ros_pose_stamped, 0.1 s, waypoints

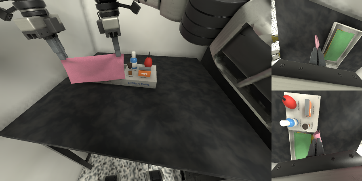R 518 31 977, 4 -9 -100, -99 -10 -3, 2. L 500 238 979, 1 -9 -100, 98 -18 3, 2. Base. Head -5 42. Camera 123 -7 1121, 74 -7 -67, -9 -100 0
right_pose: {position: {x: 0.5182, y: 0.0308, z: 0.9775}, orientation: {x: 0.739, y: -0.672, z: 0.043, w: 0.019}}
right_gripper: {position: 0.0024}
left_pose: {position: {x: 0.4996, y: 0.2378, z: 0.9789}, orientation: {x: 0.767, y: 0.640, z: -0.024, w: 0.037}}
left_gripper: {position: 0.0022}
base: {forward: 0.0000, left: 0.0000, turn_left: 0.000}
head: {pan: -0.088, tilt: 0.735}

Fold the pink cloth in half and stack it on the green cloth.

right_pose: {position: {x: 0.5281, y: 0.0326, z: 0.9781}, orientation: {x: 0.726, y: -0.685, z: 0.061, w: -0.005}}
right_gripper: {position: 0.0046}
left_pose: {position: {x: 0.5164, y: 0.2410, z: 0.9796}, orientation: {x: 0.778, y: 0.626, z: -0.003, w: 0.046}}
left_gripper: {position: 0.0044}
